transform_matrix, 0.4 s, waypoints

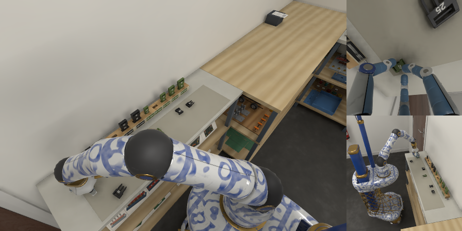R 537 331 30, 21 0 -98, -51 85 -11, 23, tips 0 -29 147, 2 1 143, -24 14 146. Base. Camera 101 283 793, 45 -45 -77, -73 -69 -2
matrix: -0.831 -0.514 0.211 0.537 -0.526 0.850 0.000 0.331 -0.179 -0.111 -0.978 0.030; gripper: 0.023; thumb: 0.000 -0.029 0.147; index: 0.002 0.001 0.143; middle: -0.024 0.014 0.146
base: 0.000 0.000 0.000

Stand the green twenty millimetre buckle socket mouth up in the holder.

matrix: -0.835 -0.510 0.209 0.532 -0.522 0.853 -0.004 0.333 -0.176 -0.112 -0.978 0.024
